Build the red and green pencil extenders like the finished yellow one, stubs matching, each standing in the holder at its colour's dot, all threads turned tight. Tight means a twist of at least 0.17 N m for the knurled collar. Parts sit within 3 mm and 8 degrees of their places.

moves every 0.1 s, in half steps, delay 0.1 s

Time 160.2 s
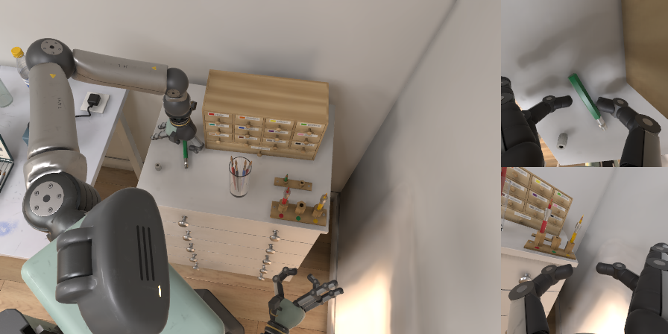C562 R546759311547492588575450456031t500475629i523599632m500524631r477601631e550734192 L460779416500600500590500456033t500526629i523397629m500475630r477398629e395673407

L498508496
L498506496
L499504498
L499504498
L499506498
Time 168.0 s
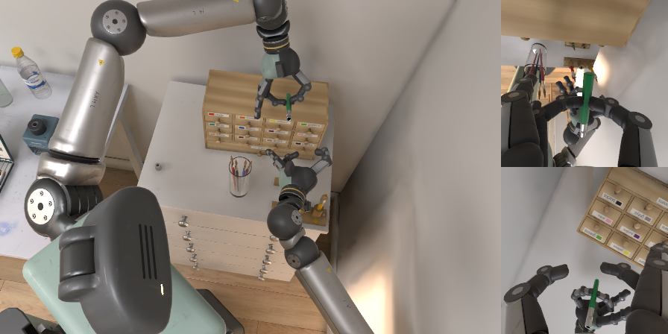C562 R546716379533525591419558513043t500469629i523599633m500530631r477601631e573726251 L532701401525588459596473501005t500514629i523422645m500491631r477422645e443636394

R495468539474480459500
R493468535473480457500
R491466534472478455500
R487464525474474454500
R483462516477472455500
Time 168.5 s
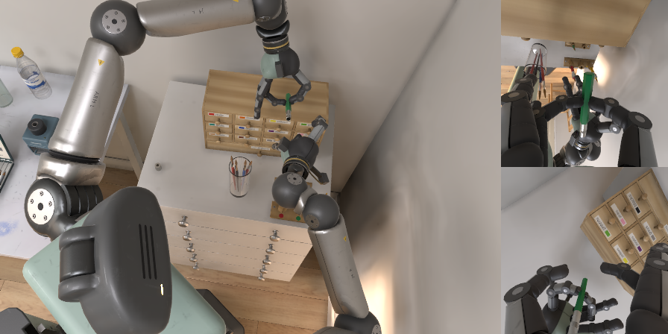C562 R545707390528534590449584484043t500469629i523599632m500530631r477601631e566728271 L532701401525588459596473501005t500514629i523422645m500491631r477422645e443636394

R478462500479472457500
R471460484482470458500e527422532
R464460467487470458500e548402506
R463462453489470459500e551400487
R461470458490470461500e545414479
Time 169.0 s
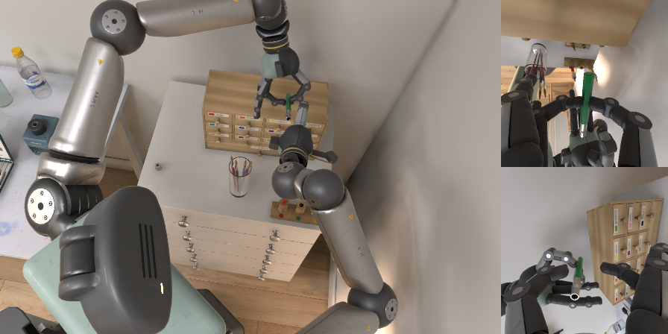C562 R537697387518539590494592462043t500468629i523599633m500530631r477601631e570710282 L532701401525588459596473501005t500514629i523422645m500491631r477422645e443636394

R460478473492468460500e535422474
R472494505495476472500e521452483
R492512538499490487500e503494497
R502518547
R502516536
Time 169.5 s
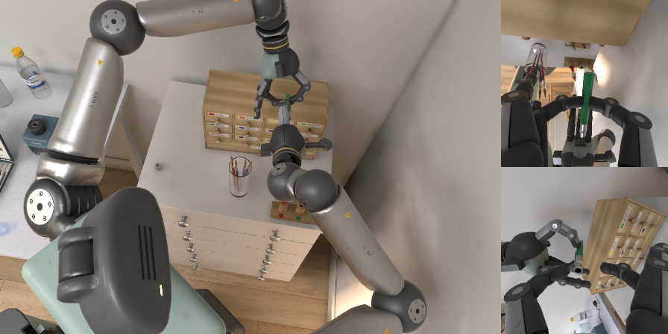C562 R531695388511539591525588459043t500468629i523599633m500530631r477601631e577694279 L532701400525588459596473501005t500514629i523422645m500491631r477422645e443636394

R500508522
R499504509
R499500503
R500500500
hold
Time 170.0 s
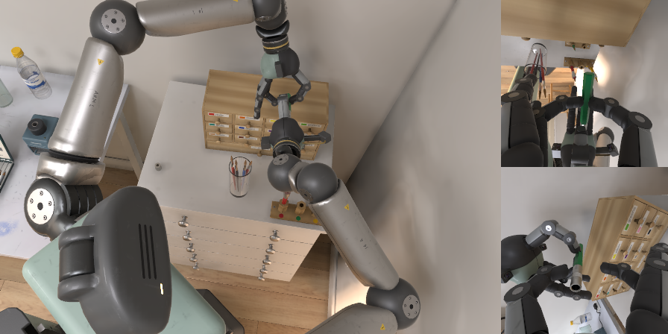C562 R531697393510539592525588460043t500468629i523599633m500530631r477601631e576697280 L532701400525588459596473501005t500514629i523422645m500491631r477422645e443636394

R499498498
hold
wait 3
R500498496
L498500494
hold
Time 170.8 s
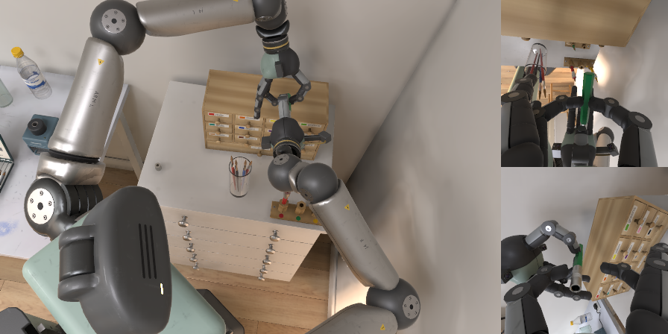C562 R531698393510539592525588460043t500468629i523599633m500530631r477601631e576697280 L532701401525588459596473501005t500514629i523422645m500491631r477422645e443636394

R498498496 L498498496
hold
Rt500503500i500504497m500499500r500502498
R500494500500498500500t500506500m500496500
R502490504t500506500m500495500
R500490506500498500500t500505500m500495500
R500492504m500495500
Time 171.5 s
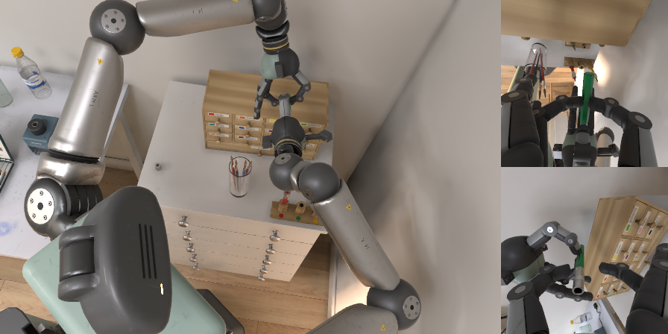C562 R531697394510539592525588460036t500473629i523602630m500527631r477600631e576697280 L532701400525588459596473501005t500514629i523422645m500491631r477422645e442636394

Rt500502500m500495500
R499496498t500502500m500495500
Rt500503500m500495500
Rt500503500m500495500
Rt500504500m500495500
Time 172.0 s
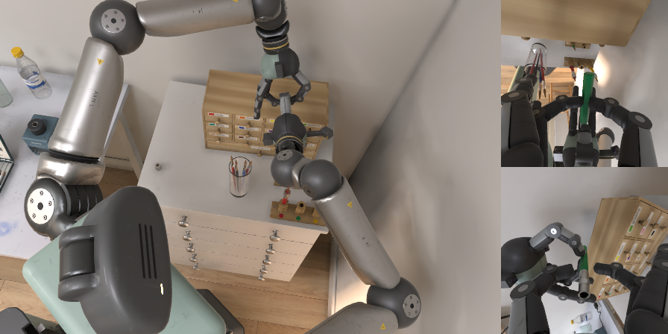C562 R532696395509539592525588460026t500476629i523602629m500520631r477600632e576696281 L532701400525588459596473501005t500514629i523422645m500491631r477422645e442636394

Rt500504500m500495500
Rt500504500m500495500
Rt500504500m500495500
Rt500504499m500495500
Rt500504499m500495500
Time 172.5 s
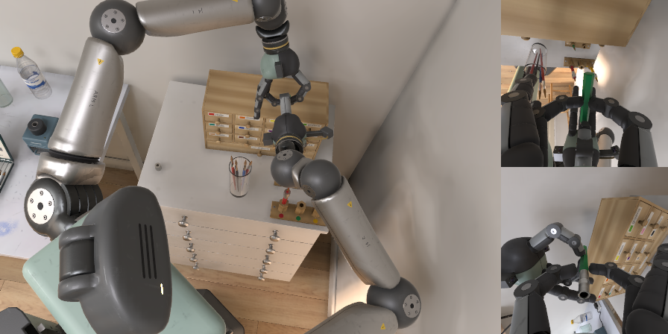C562 R532696395509539592525588460014t500481629i523602629m500513631r477600632e576696281 L532701400525588459596473501005t500514629i523422645m500491631r477422645e442636394

Rt500504500m500501500
Rt500504500m500501500
Rt500502498i500499501m500494496r500502498
Rt500506495i500496503m500485491r500499501
Rt500510493i500494505m500479486r500496503 Lt500489493m500518487
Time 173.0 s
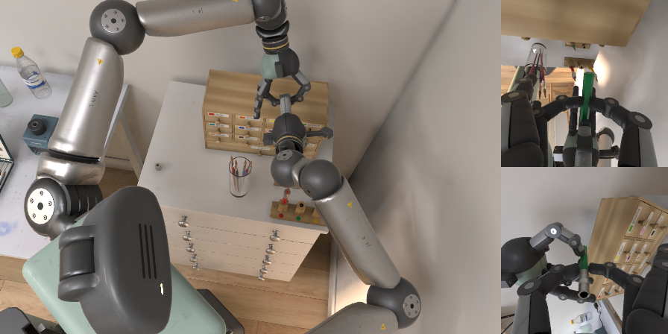C562 R531696395509539592525588460009t500485629i523602629m500512631r477600632e576696281 L532701400525588459596473501005t500514629i523422645m500491631r477422645e442636394

Ri500494505r500494505 Lt500495497m500509495
Rt500511494i500494505m500480488r500493505 Lt500501500m500500501
Ri500494505r500493505 Lm500499500
Ri500493505 Lt500501500
Ri500494504r500494504 Lt500501500m500499500
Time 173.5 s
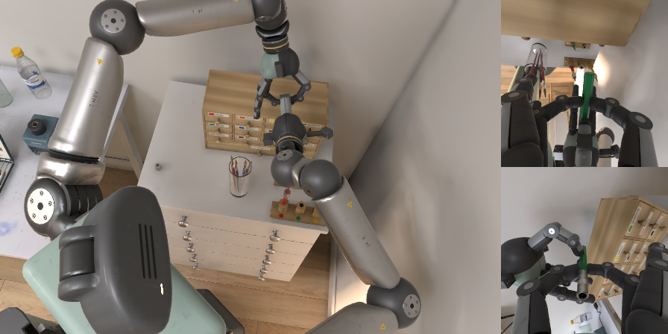C562 R532696395509539592525588460006t500485628i523594636m500509630r477592638e576696281 L532700400525588459596473501007t500515629i523422645m500491631r477422645e442636394

Lt500502500m500498500
Ri500496502r500496502 Lt500506500i500495498m500493500r500496498
Ri500496502 Lt500511501i500487493m500487499r500486492
Rt500511493i500496502r500498501 Lt500514501i500484491m500486499r500481489
Ri500495502r500496502 Lt500508501i500485491m500491500r500484490
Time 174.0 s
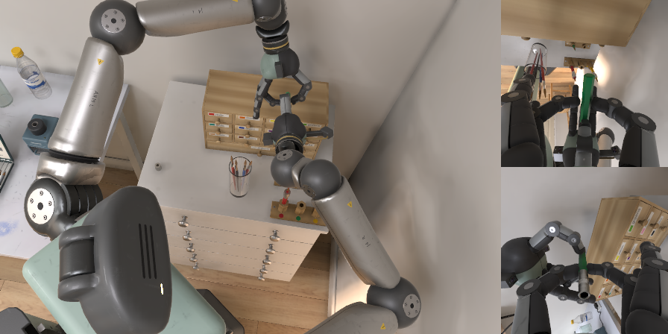C562 R531696395509539592525588460006t500485628i523586641m500509631r477585642e576696281 L532701400525588459596473501018t500520629i523418643m500484631r477418643e442636394

Lt500502500i500487491m500497501r500488491
Ri500495502 Lt500498499i500491493
Ri500496502r500497501
Lt500498500i500497497
Lr500496496
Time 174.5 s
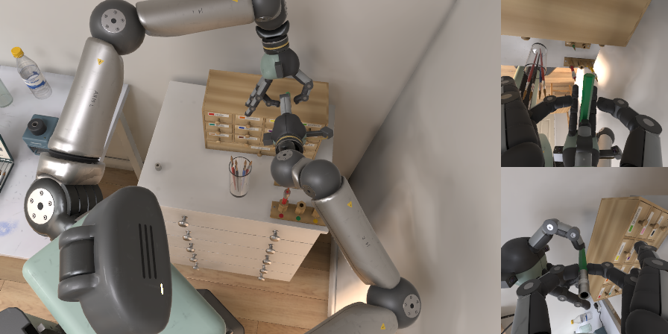C562 R531696395509539592525588460006t500485628i523580644m500509631r477581644e576696281 L532701400525588459596473501032t500526629i523399631m500476631r477402633e442636394

Rm500481486r500498501
Li500497497
Lr500498498
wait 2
Lr500495495
L497496499
L496490500
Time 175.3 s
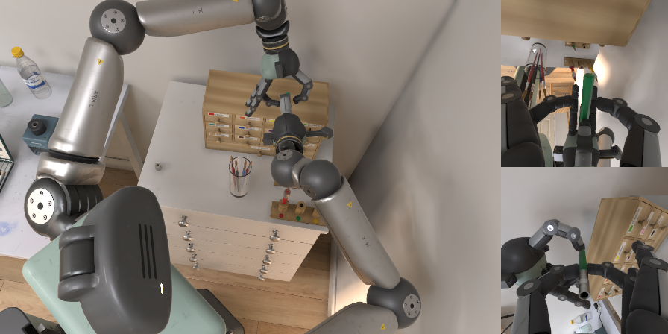C562 R532696395509539592525588460006t500485628i523578645m500509631r477578645e576696281 L532701400525588459596473501031t500525629i523400632m500477631r477403634e442636394

L494484502
R501504491496500500500 L492474508
R505514485488500498500 L488462514
R510526476478498499500 L488460514
R516538467467496499500e505448502 L491468508
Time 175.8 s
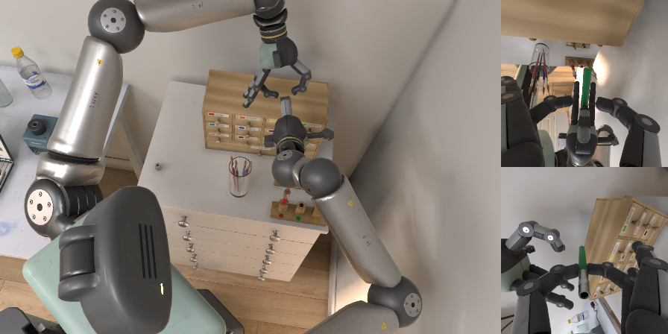C562 R532699393509545589526585455006t500485628i523578645m500509631r477578645e576695281 L530694404525588459596473501031t500525629i523400632m500477631r477402633e443633392

R521550457457496501500e515420494 L493482505
R526560448448496500500e510402493
R530566444444496500500e502406495
R529566446444494500500e493416503
R529570446444494500500e485426511 L497500497
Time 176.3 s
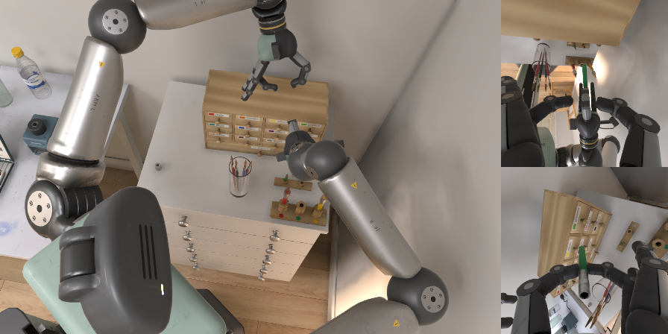C562 R539716380506579561529557423006t500485628i523578645m500509631r477578645e578675280 L529691405525588459596473501031t500525629i523400632m500477631r477402633e444630389

R528568447444494502500e477430518
R525568446445492504500e469438528
R526568448445492504500e461448540
R524566455453494502500e459464546
R518560466464496502500e461476542
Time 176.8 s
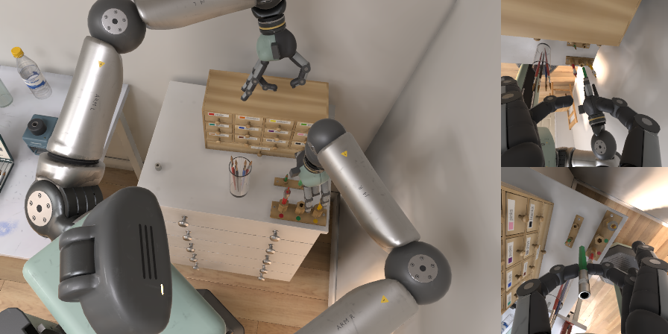C562 R547736365501599515534513407006t500485628i523578645m500509631r477578645e571657285 L529691405525588459596473501031t500525629i523400632m500477631r477402633e444630389

R510550476477496503500e470486532
R505536487489498500500e480490519
R503522492e488494512
R498512496500500500500e492496508
hold
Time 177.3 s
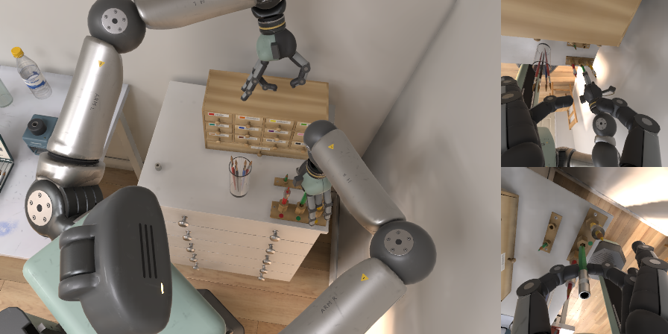C562 R549747361500600500536499407006t500485628i523578645m500509631r477578645e565652292 L529691405525588459596473501031t500525629i523400632m500477631r477402633e444630389

hold
R498500496
hold
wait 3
R501498497498500501500
R502502499493500499500e479496522
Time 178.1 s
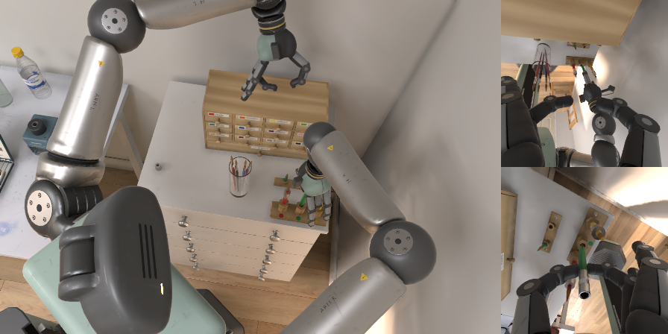C562 R549747361500600500536500407006t500485628i523578645m500509631r477578645e565651292 L529691405525588459596473501031t500525629i523400632m500477631r477402633e444630389

R503504501492500497500e472492527
R499504503
R497504499e489498511
R500506496
R500504496500500500500
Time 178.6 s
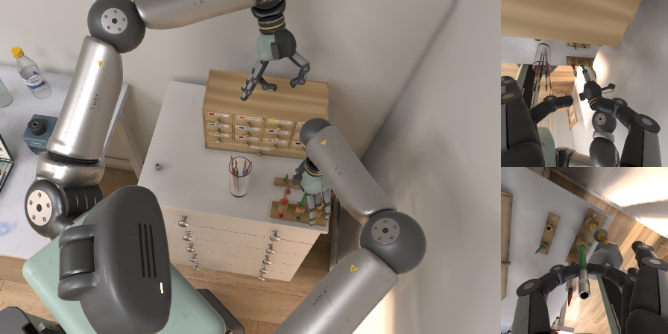C562 R549749362501600495536495407006t500485628i523578645m500509631r477578645e561650295 L529691405525588459596473501031t500525629i523400632m500477631r477402633e444630389

R498504496
hold
R497502497
R497504497
hold
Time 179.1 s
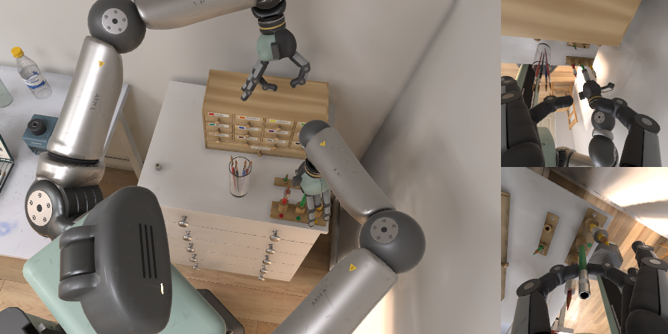C562 R549750361501600495536495407006t500485628i523578645m500509631r477578645e561650296 L529691405525588459596473501031t500525629i523400632m500477631r477402633e444630389

R498502496
R498502496
R498504496
R499506498
R501508497
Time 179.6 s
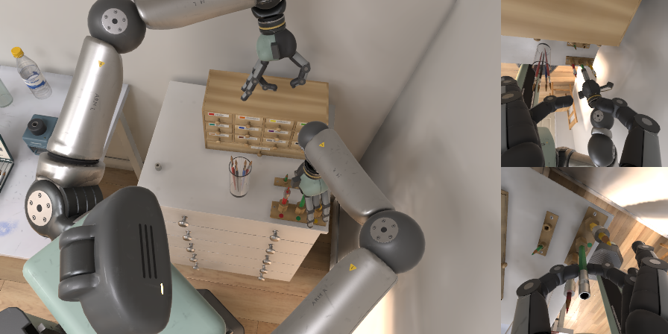C562 R549751361501600495536495407006t500485628i523578645m500509631r477578645e561651296 L529691405525588459596473501031t500525629i523400632m500477631r477402633e444630389

R501510497
R501510497
R501510497
R498510496
R498508496
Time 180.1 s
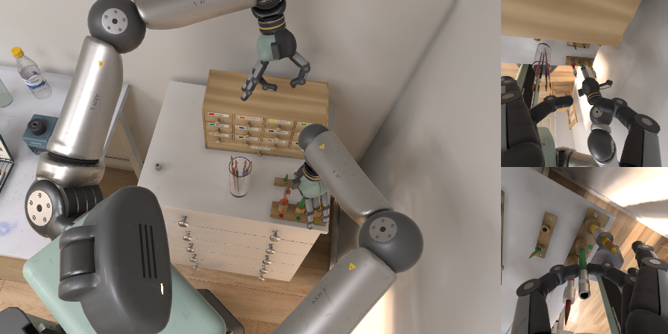C562 R549754361501600495536495407006t500485628i523578645m500509631r477578645e561653297 L529691405525588459596473501031t500525629i523400632m500477631r477402633e444630389

R498508496
R499510498
R499510498e502518506
R499510498
R500510496
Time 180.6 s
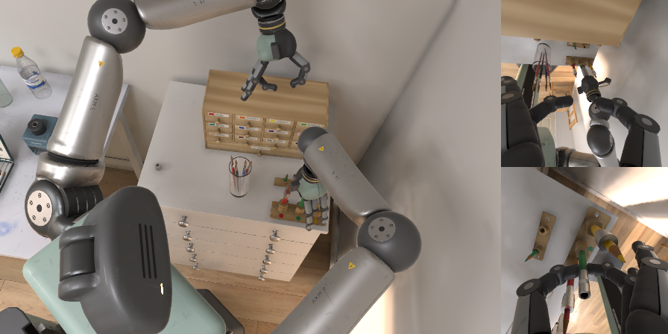C562 R549757361501600495536495407006t500485628i523578645m500509631r477578645e562655297 L529691405525588459596473501031t500525629i523400632m500477631r477402633e444630389

R500508496
R499508498
R499510498
R499508498
R501506497
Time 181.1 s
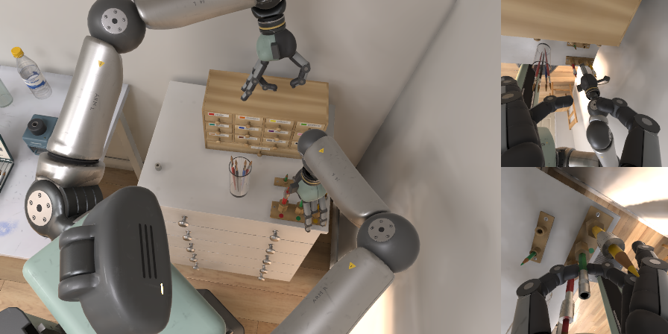C562 R549761361501600495536495407006t500485628i523578645m500509631r477578645e562657298 L529691405525588459596473501031t500525629i523400632m500477631r477402633e444630389

hold
R498502496
R498502496
R498502496t500510494m500480485
R499504498
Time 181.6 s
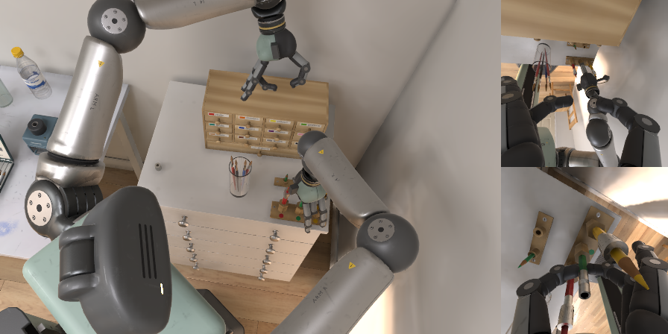C562 R549762361501600495536495407006t500485628i523578645m500509631r477578645e562658298 L529691405525588459596473501031t500525629i523400632m500477631r477402633e444630389

R499506498
R498506496
R498506496
hold
hold
R499498498
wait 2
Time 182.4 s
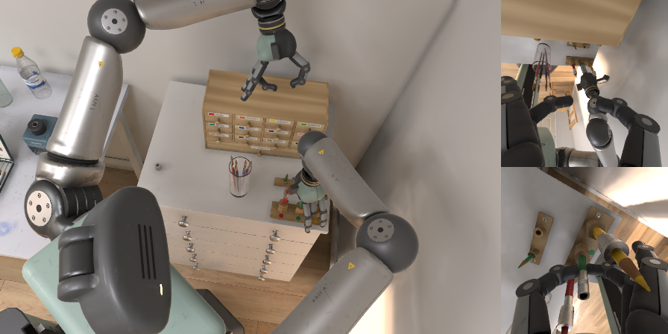C562 R549762361501600495536495407006t500485628i523578645m500509630r477578645e562658298 L529691405525588459596473501031t500525629i523400632m500477631r477402633e444630389

R498500496
hold
hold
Rt500507497m500487492 Lt500498500i500497497m500503500
Rt500502499m500496498 Lt500495500m500505500
Rt500499500m500500501 Lm500505500
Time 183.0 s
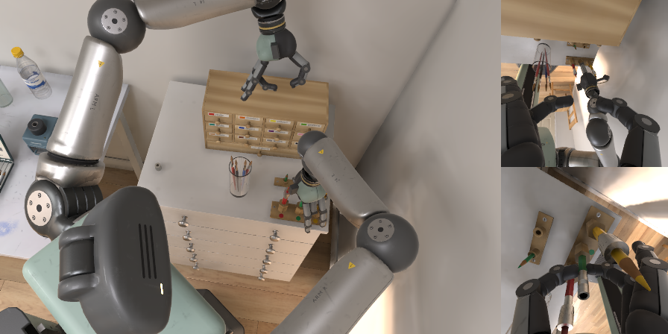C562 R549762361501600495536495407006t500485628i523578645m500509630r477578645e562658298 L529691405525588459596473501029t500525629i523400632m500478631r477402633e444630389

Rm500501500 Lt500496500i500497497
Rt500499500 Lt500499499i500497498m500504498
Rt500499500m500501499 Lt500502500i500497497m500501500
Rt500496500m500503499 Lt500499500
Rt500491500i500510495m500510499r500510495 Lt500498499i500500499m500504498r500496496
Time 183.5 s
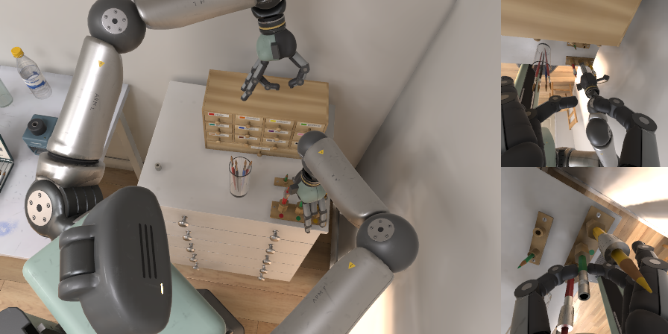C562 R549762361501600495536495407010t500483628i523578645m500511630r477578645e562658298 L529691405525588459596473501021t500522629i523399630m500483630r477402633e444630389

Rt500489501i500516491m500514500r500514492 Lt500498500i500499499m500499500r500495496
Rt500493501i500516490m500510501r500514492 Lm500499500
Rt500497501i500513491r500513491 Lr500497498
Rt500501500i500511492r500512491 Lr500497497
Ri500508494r500509493
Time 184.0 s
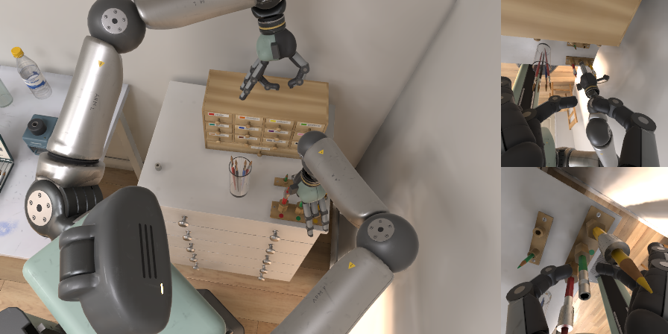C562 R549762361501600495536495407032t500474629i523596634m500523631r477595636e562658298 L529691405525588459596473501020t500520629i523397629m500482630r477399631e444630389

Rt500501500r500506495
hold
hold
L498500496500498500500
R498496496 L500504494500492504500
R498492496 L501508491498484510500
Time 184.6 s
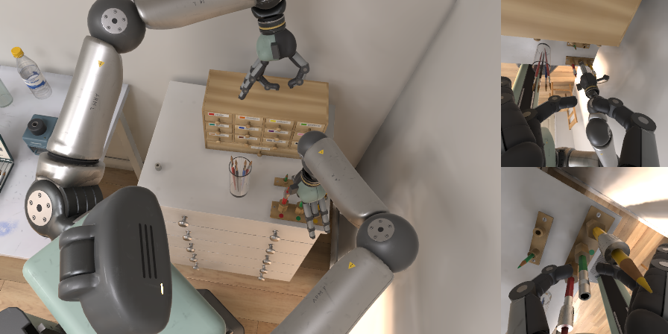C562 R549762361501600495536495407031t500475629i523602630m500523631r477602629e562658298 L529691405525588459596473502020t500520629i523397629m500482630r477397629e444630390

R499482498 L503514488495472515500
R501466497 L503520488495462519500e508510503
R501444497 L505524487495454524500e507508501
R507426495 L505526485493448525500e510510504
R526418489 L506528482493444525500e514516507
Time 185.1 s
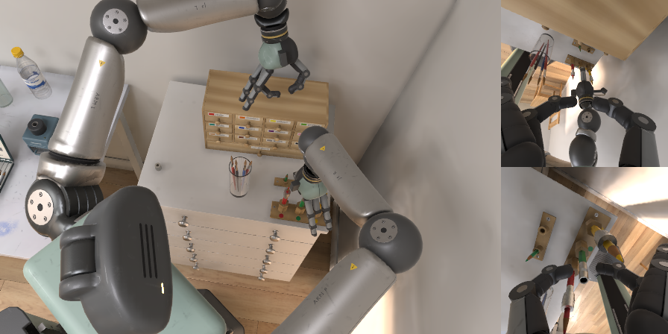C562 R549755361501600495536495407031t500475629i523602630m500523631r477602629e562654296 L530696403523590463595489531020t500520629i523397629m500482630r477397629e444632391

R551424483 L506530482494442526500e512514503
R578440478 L506530484496444526500e513512501
R595456473 L508532483495444524500e514514503
R600462471 L508534483494442522500e514514503
R596462470 L506534484496442521500e517516504
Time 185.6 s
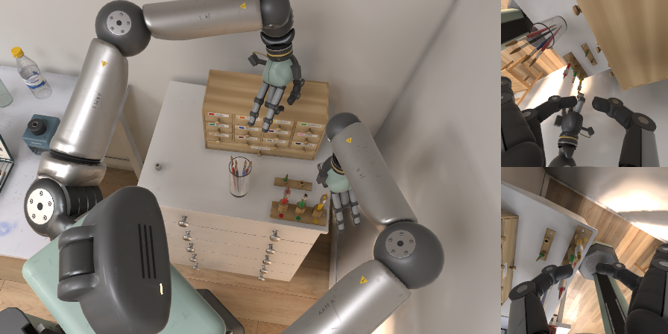C562 R565737357501600496536495407031t500475629i523602630m500523631r477602629e564644288 L531704400519593470566511575020t500520629i523398629m500482630r477397629e446635392

R584466473 L505534485496442521500e519518503
R571470479 L502536484498440520500e518514501
R554478484 L505536485498440520500e520516500
R534486488 L505536485497442519500e523522503
R515494494 L505538485499440518500e522518500
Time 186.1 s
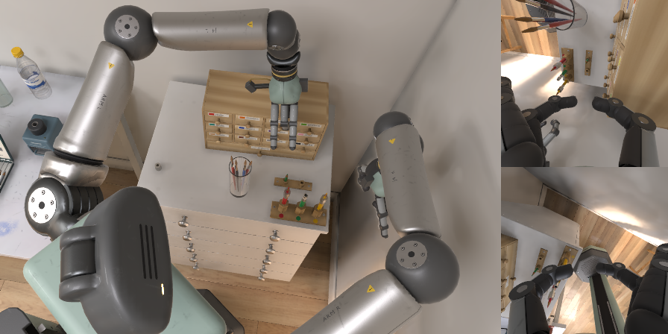C562 R587729351501600496536496407031t500475629i523602630m500523631r477602629e566641283 L533714396515596476513522597020t500520629i523398629m500482630r477397629e449639393

L505540485501440517500e523514497
R497498497 L505540485500440515500e522518500
L505538487500440515500e525528502
L505540485500440515500e528528499
L505542485501440513500e526514494
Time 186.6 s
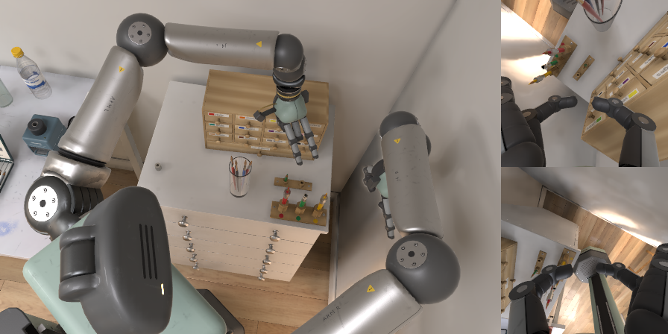C562 R589728351501600496536495407031t500475629i523602630m500523631r477602629e566641283 L535726393510598483455519587020t500520629i523398629m500482630r477397629e453644394

L505542485503440512500
L505542485503440512500
L505546485502440510500
L505546487504438509500e529522492
L505546487504440509500e531516487
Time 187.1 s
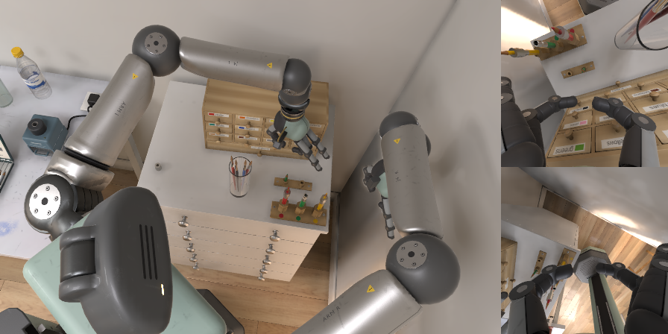C562 R589728351501600496536495407031t500475629i523602630m500523631r477602629e566641283 L537738389506599490413510548020t500520629i523398629m500482630r477397629e459651394

L505548485506440508500e531530491
L505552485505438507500e532538493
L505554487505442507500
L502550490506452504500
L501544491505462502500
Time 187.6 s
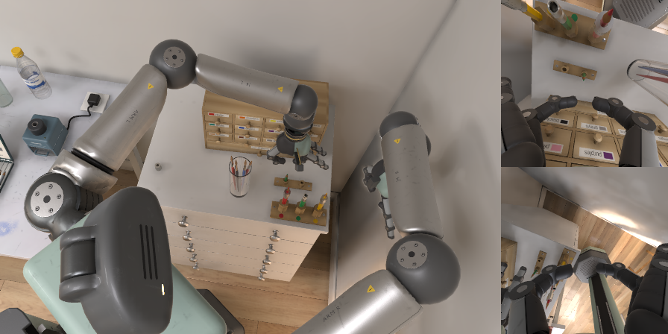C562 R589728351501600496536495407031t500475629i523602630m500523631r477602629e566641283 L539752386501600497400501493020t500520629i523398629m500482630r477397629e467658391

L500536494503474501500
L500530496503486501500
L498518496
L497510499500498500500
L497504499
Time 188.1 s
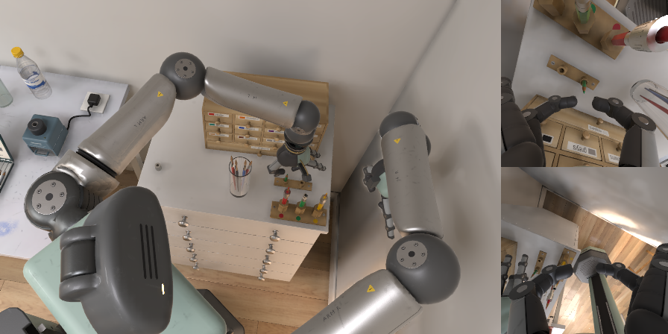C562 R589728351501600495536495407031t500475629i523602630m500523631r477602629e566641283 L539762385500600500404500472020t500520629i523398629m500482630r477397629e470665391

R497498499 L497502499
hold
hold
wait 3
R497500499 L498498501
hold
